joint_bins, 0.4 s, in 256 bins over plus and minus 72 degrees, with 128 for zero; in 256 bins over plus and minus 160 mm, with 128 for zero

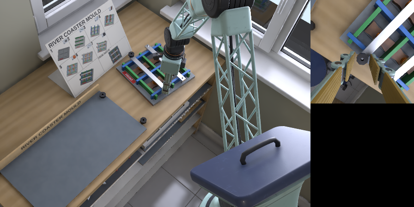R joints 31 38 117 0 25 -59, 610 -348 886, 0 0 -100, 46 -89 0, 41. Torso joints 121. Camera 72 567 2289, 30 -47 -83, -76 -65 9

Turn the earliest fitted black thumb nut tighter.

128 128 128 128 128 128 33 128
